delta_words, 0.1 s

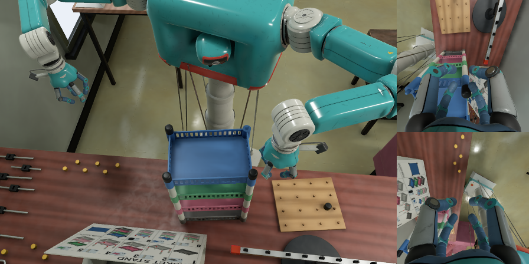R -433 754 626, 14 99 -7, 69 -5 73, 35, tips 0 -24 123, 24 0 123, 0 24 123, -24 0 123. L 160 729 342, 0 100 0, 68 0 -73, 34, tips 0 24 123, 24 0 123, 0 -24 123, -24 0 123. Base. Camera 1168, -5 85 53, 100 6 0

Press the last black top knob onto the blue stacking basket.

R right 0 close 1t500500500i500500499m500499500r500500500 L right 39 down 43 away 4 ccw 1m500500500r500500500
